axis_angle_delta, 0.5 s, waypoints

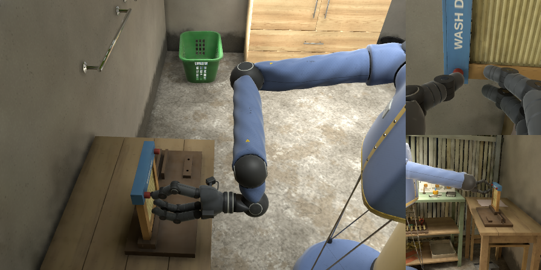R 731 417 227, 96 27 -3, -3 -1 -100, 26, tips 0 -25 177, 15 24 178, -15 24 178. Base. Camera 417 983 1023, 24 -72 -65, -95 -32 0

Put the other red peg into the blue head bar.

position: -2.2 -0.6 0.0; gripper: 4.0; thumb: 0.0 -0.7 0.0; index: 0.0 0.7 0.0; middle: 0.0 0.7 0.0
base: 0.0 0.0 0.0
